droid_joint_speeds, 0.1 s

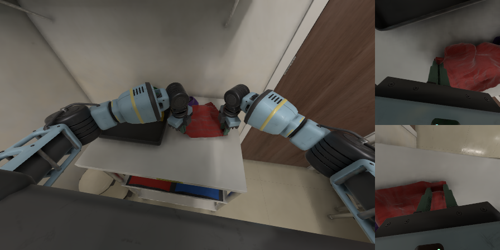R joints 94 18 -77 70 70 -90 -60, 587 -114 23, 0 0 -100, -94 -33 -1, 29. L joints 94 23 -78 87 70 -88 -57, 541 87 43, 6 -6 -100, 88 -47 8, 2. Torso joints 432. Base. Head 8 50. Camera 177 11 518, 64 9 -76, 15 -99 0

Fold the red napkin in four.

[-0.02, 0.00, -0.01, 0.00, -0.01, 0.01, -0.06, 0.74, 0.00, 0.00, 0.00, 0.00, 0.00, 0.00, 0.00, 1.00, -0.001, 0.000, 0.000, 0.00, 0.00, 0.00]
